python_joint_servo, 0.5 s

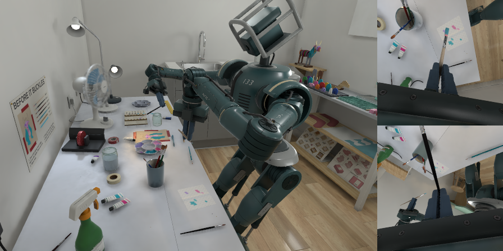R joints 59 66 -50 98 -52 86 -114, 418 -232 274, -14 76 -63, -63 -56 -53, 3. L joints 91 47 -72 121 96 -104 -49, 383 167 294, 8 -2 -100, -83 55 -7, 7. Torso joints 371. Base. Camera 572 908 685, -23 -88 -42, -97 23 3
right.servo_j([1.027, 1.150, -0.876, 1.714, -0.912, 1.494, -1.984])
right.gripper.move(0.003)
left.servo_j([1.585, 0.825, -1.250, 2.108, 1.680, -1.811, -0.862])
left.gripper.move(0.007)
torso.move(0.371)
base.move(0.000, 0.000, 0.000)

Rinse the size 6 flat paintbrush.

right.servo_j([1.029, 1.151, -0.876, 1.713, -0.910, 1.496, -1.983])
right.gripper.move(0.000)
left.servo_j([1.631, 0.448, -1.302, 1.785, 1.554, -1.749, -1.333])
left.gripper.move(0.000)
torso.move(0.370)
